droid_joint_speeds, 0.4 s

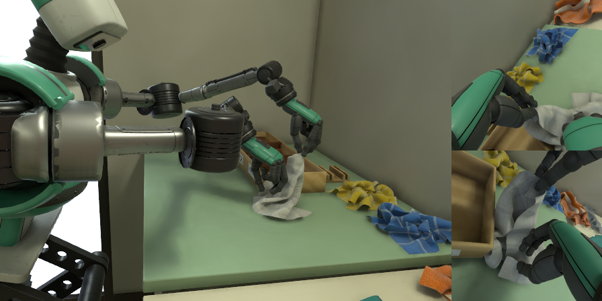R joints 101 -11 -90 67 48 -100 103, 568 139 47, 3 -2 -100, 88 -47 4, 16, tips 15 31 124, 24 62 125, 6 62 125, -10 40 66, -22 39 59. L joints 94 41 -63 86 68 -74 18, 665 152 139, 0 0 -100, -92 40 0, 0, tips 14 -38 125, 25 -47 125, 5 -49 125, -10 -43 56, -22 -41 51. Torso joints 141. Base. Camera 261 -689 377, 22 94 -26, 98 -21 4

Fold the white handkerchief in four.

[0.01, -0.09, -0.06, -0.08, -0.07, -0.04, 0.05, 0.73, 0.000, -0.010, 0.000, 0.000, 0.010, 0.000, 0.000, 0.012, 0.000, 0.000, 0.000, 0.000, 0.000, 0.000, 0.000, 0.00, 0.00, 0.00, 0.00, 0.00, 0.00, 0.00, 1.00, 0.000, 0.000, 0.000, 0.000, 0.000, 0.000, 0.000, 0.000, 0.000, 0.000, 0.000, 0.000, 0.000, 0.000, 0.000, 0.000, 0.000, 0.000, 0.000]
